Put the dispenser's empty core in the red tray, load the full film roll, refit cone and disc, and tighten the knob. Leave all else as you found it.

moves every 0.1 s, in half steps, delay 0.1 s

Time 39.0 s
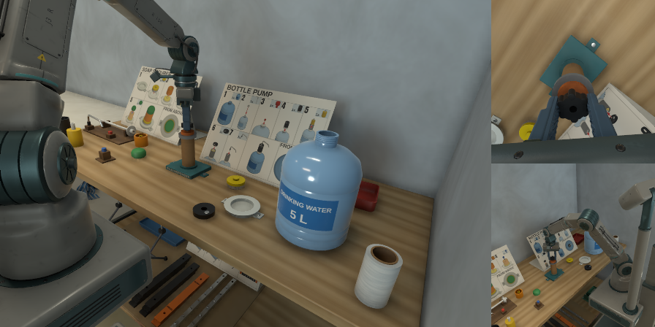C525 R453570462500600501476499597033e411470396

R502500500498388500500e525496494
R502500500498388500500
R502502502498388500500
R500502502498388500500
R500502502498386498500
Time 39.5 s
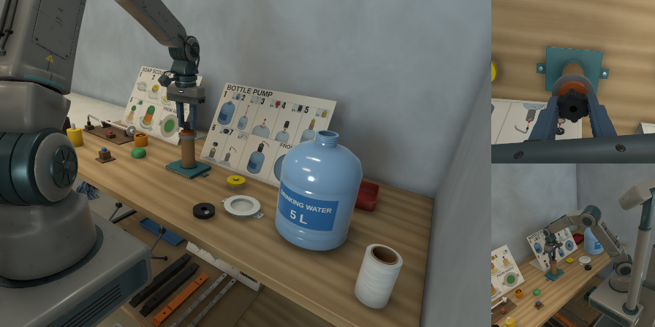C525 R453569462499600501405499532033e419468393

R500502502498386498500
R500502502498388498500
R500502502498388498500
R500502502498388498500e516498497
R500502502498388500500
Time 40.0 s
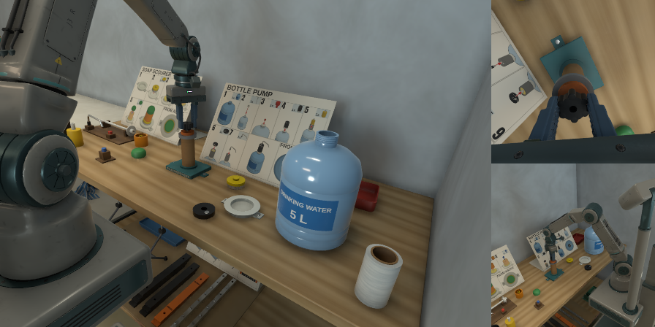C525 R454569462500600500423500436033e426467391

R500502502500390500500
R500498502500424500500
R500494500500468500500
R500492500
hold
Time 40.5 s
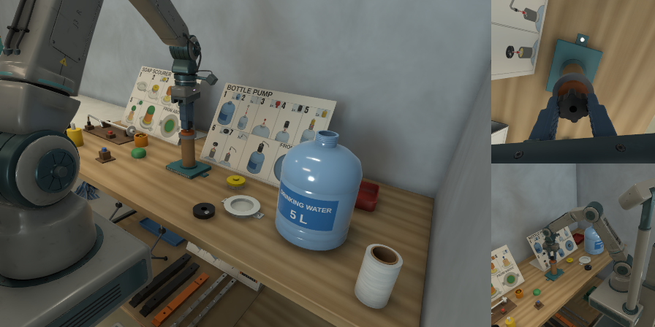C525 R454569462500600500477500403033e430467390

R500498500500500500500
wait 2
R496488500500502500500
R490474499500504500500
R468472495500514500500
R447484492500524500500
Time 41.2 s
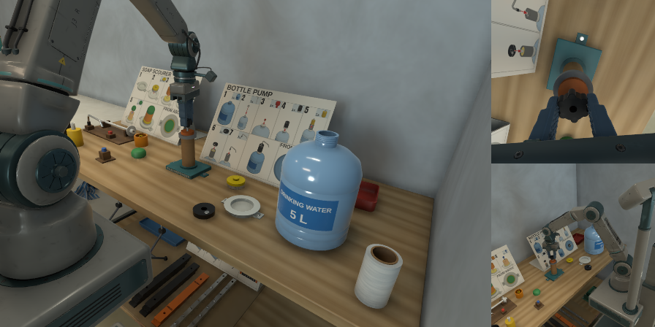C525 R453566462500600500476500403033e429466389

R427496490500532500500
R419498489500536500500
R415500489500538500500
R413500489500538500500
R413500489500540500500
